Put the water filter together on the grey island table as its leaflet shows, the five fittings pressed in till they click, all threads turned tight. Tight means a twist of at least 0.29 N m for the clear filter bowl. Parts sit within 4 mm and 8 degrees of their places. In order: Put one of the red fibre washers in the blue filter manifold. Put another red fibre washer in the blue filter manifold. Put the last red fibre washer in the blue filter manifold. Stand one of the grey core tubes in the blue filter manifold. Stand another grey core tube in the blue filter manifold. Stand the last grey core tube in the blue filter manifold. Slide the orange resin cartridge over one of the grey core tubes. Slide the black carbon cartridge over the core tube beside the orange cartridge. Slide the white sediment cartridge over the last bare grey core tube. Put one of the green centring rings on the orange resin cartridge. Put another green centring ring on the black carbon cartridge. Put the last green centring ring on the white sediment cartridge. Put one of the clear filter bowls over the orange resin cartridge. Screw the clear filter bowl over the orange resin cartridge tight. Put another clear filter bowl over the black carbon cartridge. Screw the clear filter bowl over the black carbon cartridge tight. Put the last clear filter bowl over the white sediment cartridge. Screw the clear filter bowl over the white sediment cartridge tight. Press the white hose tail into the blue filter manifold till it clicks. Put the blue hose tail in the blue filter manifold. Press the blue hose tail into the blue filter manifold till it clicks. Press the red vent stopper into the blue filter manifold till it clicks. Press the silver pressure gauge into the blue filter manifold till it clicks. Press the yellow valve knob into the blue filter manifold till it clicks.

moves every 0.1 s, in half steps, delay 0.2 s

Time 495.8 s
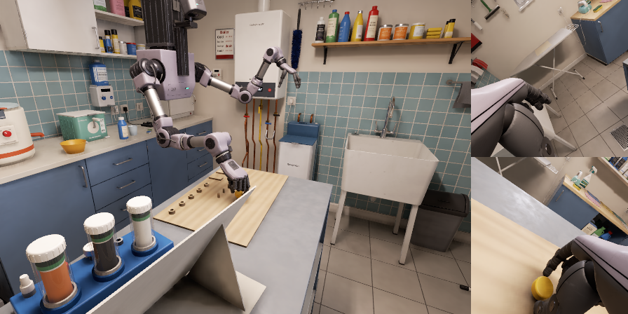C519 R503614470501600500581500441021t515521624i523571626m505543574r489540566l473538560e420574533 L583518646500600500410500544096t515512623i526395624m505394625r484394622l460398603e516535666

Ri500497500
Ri500495498r500500499l500500499
Rt501511497i499488496m500500497r500500497l500500497
Rt502518495i499482494
Rt502520494m500500497r500500497
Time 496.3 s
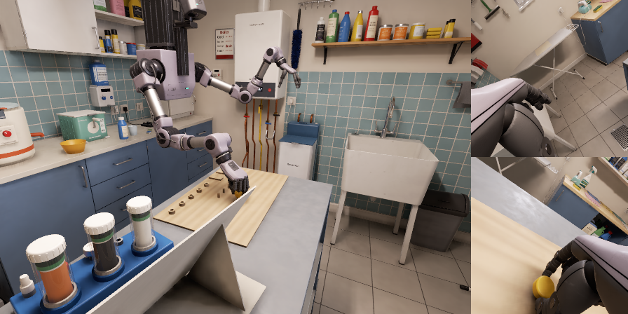C519 R503614470501600500581500441015t515525625i522566625m505543574r489540566l473538559e420574533 L583518646500600500410500544096t515512623i526395624m505394625r484394622l460398603e516535666

Ri499481494m500500497r500500497l500500498
R500492500m500500497l500500498
R500480500t504518495m500500497r500500497l500500498
R494458493498502499500m500500497r500500497l500500498
R483434483498504499500
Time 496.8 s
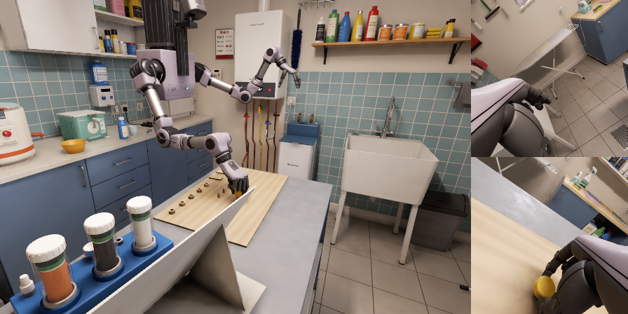C519 R503613470501600500581500441013t513527624i522565625m505544569r489540561l473538555e420574533 L583518646500600500410500544096t515512623i526395624m505394625r484394622l460398603e516535666

R468416470500506500500t505519495m500500497r500501497l500501498
R457412460502508501500
R448412451502508501500m500500497l500501498
R443416447500510500500m500501498r500501499l500501498
R442420444500510500500
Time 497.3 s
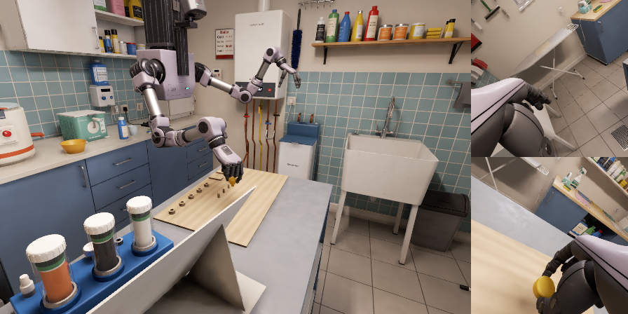C519 R496595463501600500578499437013t514526624i522565625m505544565r488541557l473539553e416573527 L583518646500600500410500544096t515512623i526395624m505394625r484394622l460398603e516535666

R441422446502510501500
R438424443501510503500
R434432438499512502500
R426450431500514500500
R423472429502514501500
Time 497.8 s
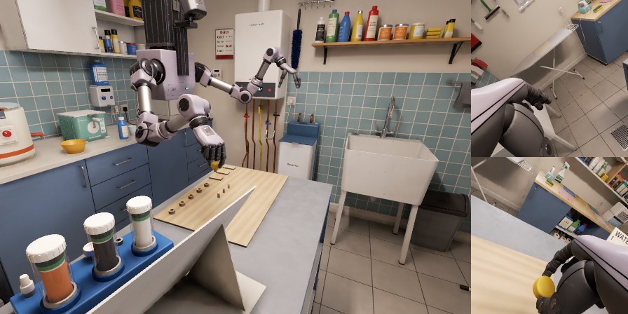C519 R480574449500600500572499430014t514526624i522565625m505545563r488542556l472540551e405565509 L583518646500600500410500544096t515512623i526395624m505394625r484394622l460398603e516535666

R418486425502514501500
R418494425500514500500
R420498425500514500500
R418500425500514500500
R420500425498514499500
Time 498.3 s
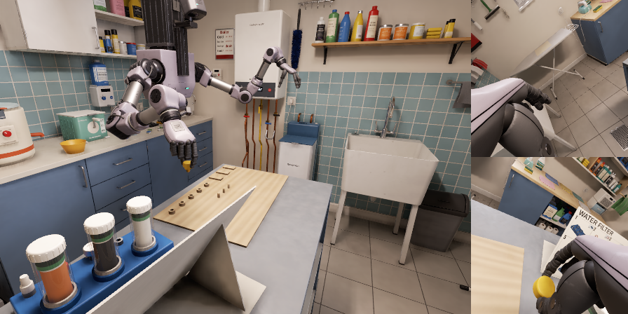C519 R459568429500600500562500422014t514526624i522565625m505545563r488542556l472540551e384552494 L583518646500600500410500544096t515512623i526395624m505394625r484394622l460398603e516535666

R418500425498514499500
R416500424500514500500
R416498424500516500500t505519494r500501500l500501500
R420502425500516500500
R421506424498514499500
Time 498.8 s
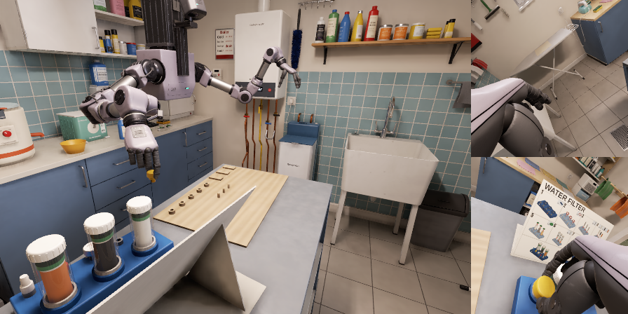C519 R438568410500600500552500414014t514526624i522565625m505545563r488542556l472540551e366535486 L583518646500600500410500544096t515512623i526395624m505394625r484394622l460398603e516535666

R429522434498512499500
R443546447500510500500
R463574465499508502500
R482596481
R495604496
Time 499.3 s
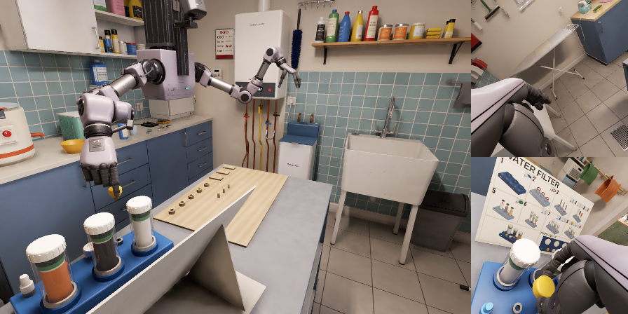C519 R419575393501600501541500409014t515527624i522566626m505545563r488543556l472540551e365531485 L583518646500600500410500544096t515512623i526395624m505394625r484394622l460398603e516535666

R502602501
R502584501
R502556501
R502532501
hold
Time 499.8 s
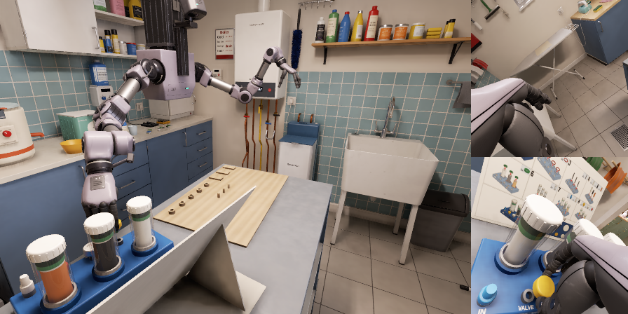C519 R417598391500600500540500409014t515527624i522566626m505545563r488543556l472540551e376543488 L583518646500600500410500544096t515512623i526395624m505394625r484394622l460398603e516535666

hold
hold
R502502501
hold
R501504498503500499500
R501506498
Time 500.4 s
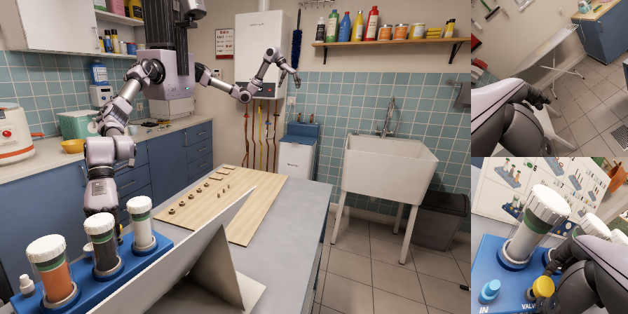C519 R418601391500600500541500409014t515527624i522566626m505545563r488543556l472540551e378545489 L583518646500600500410500544096t515512623i526395624m505394625r484394622l460398603e516535666

R503508499503500499500
R502510501503500499500
R501510498
R499508497
R500508500
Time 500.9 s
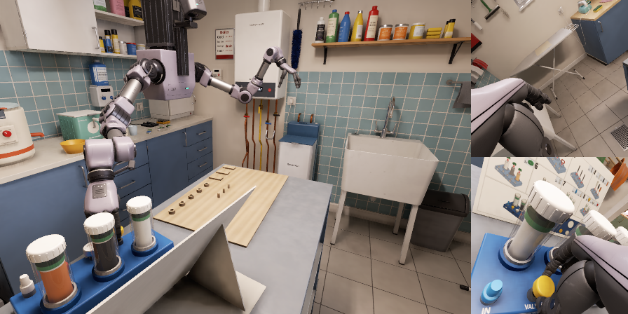C519 R418603391501600502541501409014t515527624i522566626m505545563r488543556l472540551e381545489 L583518646500600500410500544096t515512623i526395624m505394625r484394622l460398603e516535666

R500510500
R500512500
R500510500
R500506500
R500504500
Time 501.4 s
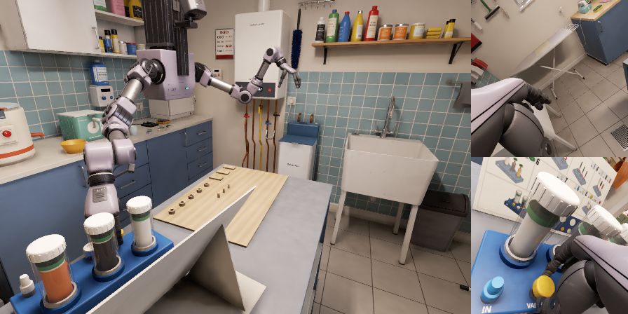C519 R418605391501600502541502409014t515527624i522566626m505545563r488543556l472540551e383545489 L583518646500600500410500544096t515512623i526395624m505394625r484394622l460398603e516535666

hold
hold
R499508502t503526491i498474489
R499514502t503528490i498473488
R499518502t503529490i498473488
R498522504
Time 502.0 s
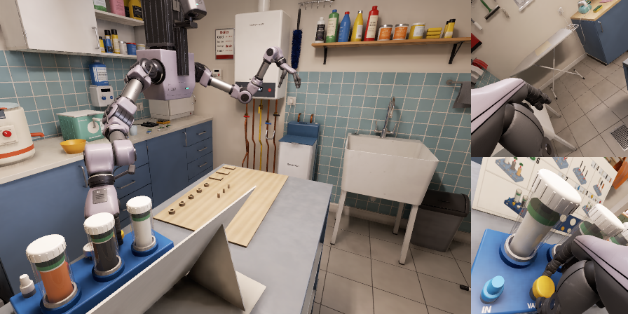C519 R418606391501600502541501409014t515526624i522565625m505545563r488543556l472540551e384545489 L583518646500600500410500544096t515512623i526395624m505394625r484394622l460398603e516535666

R497524505
R497524507
R497524507
R496526509
R497526512
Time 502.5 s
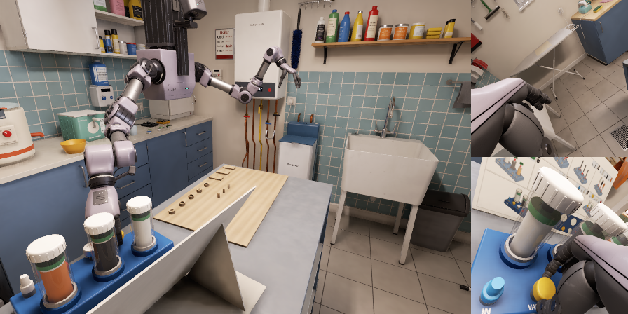C519 R419607390501600502541501409015t513524624i522562624m505545563r488543556l472540551e385545489 L583518646500600500410500544096t515512623i526395624m505394625r484394622l460398603e515535666

R497526512502500501500
hold
hold
hold
R497506505
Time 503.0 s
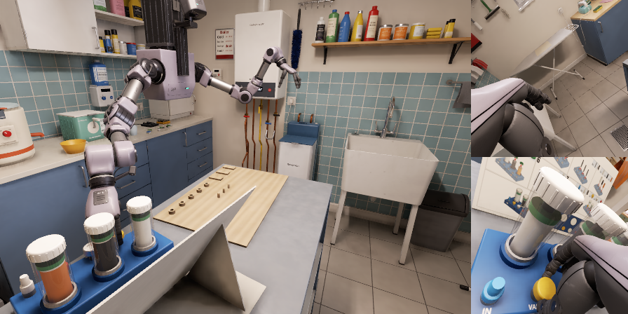C519 R419607390501600502540501409014t512524624i522562624m505545563r488543556l472540551e385545489 L583518646500600500410500544096t515512623i526395624m505394625r484394622l460398603e515535666

R495508506t505528491i498478491
R494506504t505526492i498478491
R495498502t505524493i498479492
R496498500t504523494i498479492
Rt504522494i498479492
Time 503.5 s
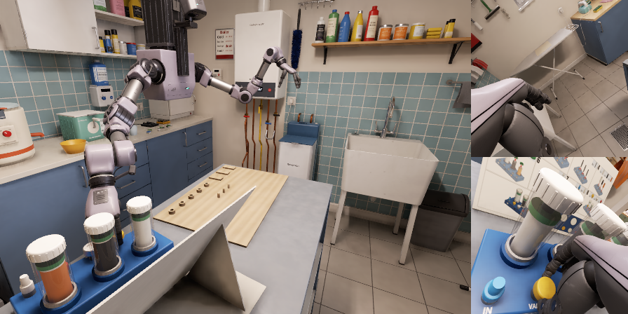C519 R418606391501600502540502409014t512525624i522564625m505545563r488543556l472540551e384545489 L583518646500600500410500544096t515512623i526395624m505394625r484394622l460398603e516535666

Rt504521494i498479492
hold
Ri498480492
Rt504520494
hold
R496496500
R496494500
hold
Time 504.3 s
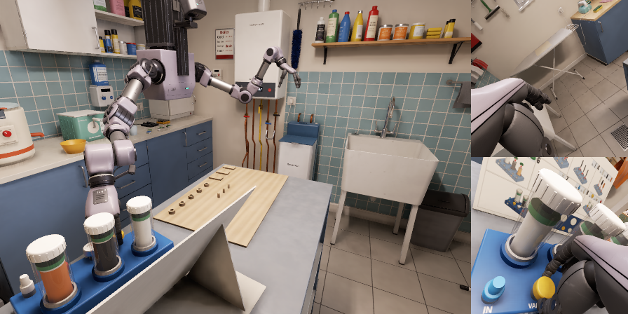C519 R418606391501600502541502409014t513526624i522564625m505545563r488543556l472540551e384545489 L583518646500600500410500544096t515512623i526395624m505394625r484394622l460398603e516535666

hold
R498494499
hold
hold
R498500499
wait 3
R500500500
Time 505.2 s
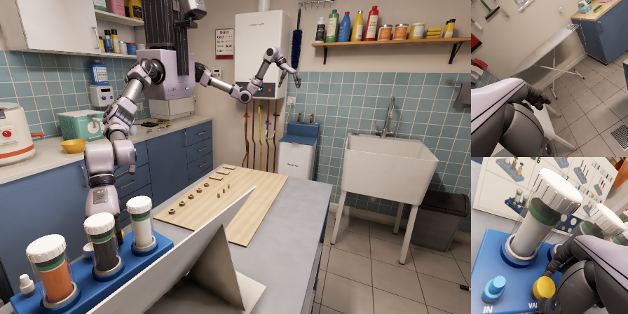C519 R418606391501600502540502409014t513526624i522565625m505545563r488543556l472540551e384545489 L583518646500600500410500544096t515512623i526395624m505394625r484394622l460398603e516535666

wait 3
Rt503513497i499485495
R498496499t501504499i500496499
R496494498t500499500i500501500
R496494498
Rt500499500
Rt500499500i500500499
Rt500497500i500503500
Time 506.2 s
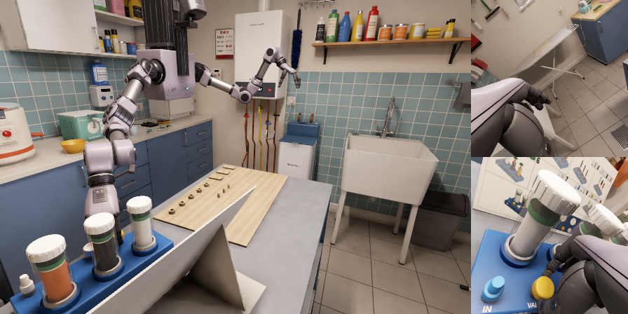C519 R418605391501600502540502409016t513525624i522567626m505545563r488543556l472540551e384545489 L583518646500600500410500544096t515512623i526395624m505394625r484394622l460398603e516535666

Rt501496500i501505500m500499504r500499503l500499503
Rt502497500m500499507r500499505l501498505
Rm500499507r500499505l501498506
Rm500500506r500499505l500498505
Rm500500504r500499505
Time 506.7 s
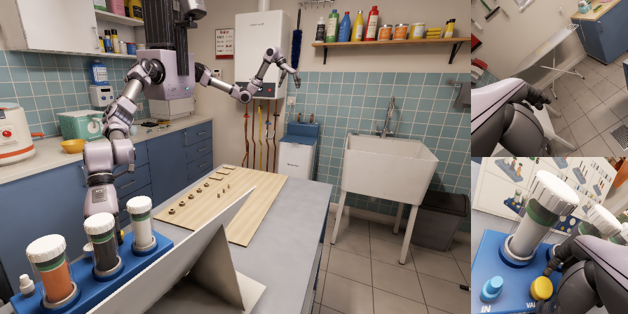C519 R418605391501600503540502409022t514521624i523572625m505543568r488542560l473539555e384545489 L583518646500600500410500544096t515512623i526395624m505394625r484394622l460398603e516535666

R500496500m500500503r500499504l500500502
R500486500l500500501
R500472500
R500448500
R500424500t500497500i500503500
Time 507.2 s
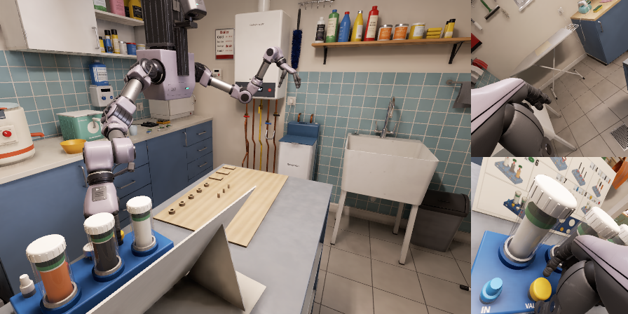C519 R418603391501600502541502409022t514521624i523572625m505543574r489540566l473538559e383544489 L583518646500600500410500544096t515512623i526395624m505394625r484394622l460398603e516535666

R500404500t501494500i501506500
R500398500t501491500i501509500
R500394500t500489500i501511500
R500394500t500489500i501511500
R500394500
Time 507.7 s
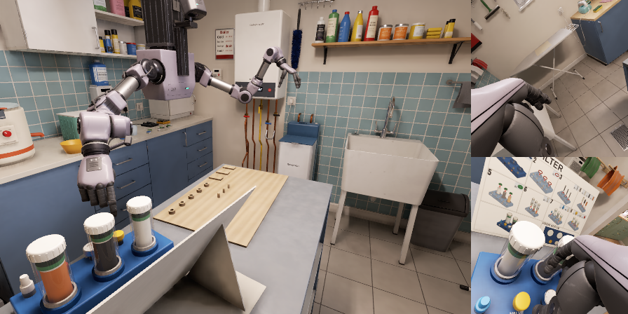C519 R418581391501600502540501409033t515514624i523579625m505543574r489540566l473538559e372537486 L583518646500600500410500544096t515512623i526395624m505394625r484394622l460398603e516535666

R500404500
R500426500502494501500
R500450500500490500500
R500472500500488500500
R500490500500490500500
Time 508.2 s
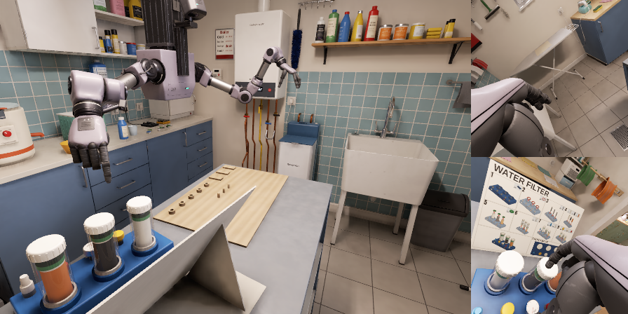C519 R418557391500600502543502410046t515505624i524589625m505543574r489540566l473538559e369526482 L583518646500600500410500544096t515512623i526395624m505394625r484394622l460398603e516535666

R500498500500492500500
R500502500500494500500
hold
hold
hold
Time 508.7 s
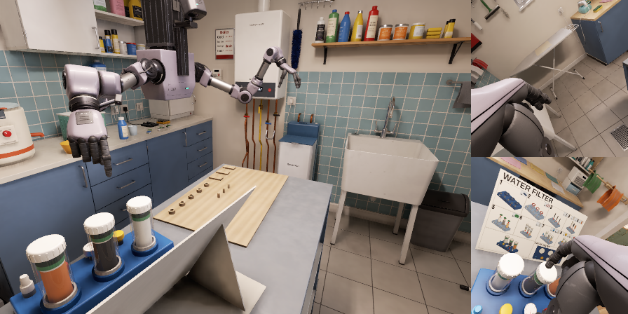C519 R418555391500600502549502413046t515505624i524589625m505543574r489540566l473538559e369524482 L583518646500600500410500544096t515512623i526395624m505394625r484394622l460398603e516535666

hold
hold
hold
hold
hold
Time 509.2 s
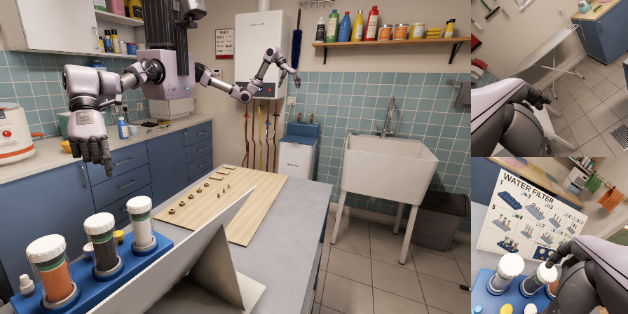C519 R418555391500600502549502413046t515505624i524589625m505543574r489540566l473538559e369524482 L583518646500600500410500544096t515512623i526395624m505394625r484394622l460398603e516535666

hold
hold
hold
hold
hold
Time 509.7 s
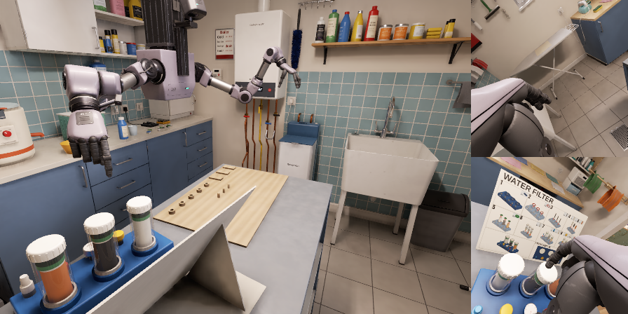C519 R418555391500600502549502413046t515505624i524589625m505543574r489540566l473538559e369524482 L583518646500600500410500544096t515512623i526395624m505394625r484394622l460398603e516535666

done
